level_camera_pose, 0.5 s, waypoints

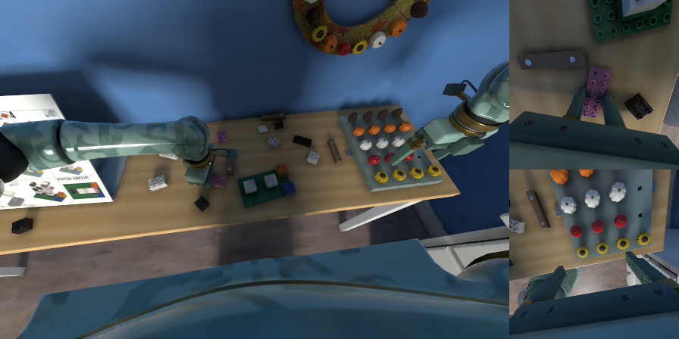R 408 390 245, 0 100 0, 99 0 13, 110. L -139 518 244, 0 100 0, -17 0 -99, 31. Base. Camera 530, 0 88 47, 100 0 0
R602598311500600500599500513110 L465630311500600500483500401031 B500500500

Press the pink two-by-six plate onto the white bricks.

L466623311500600500486500401000
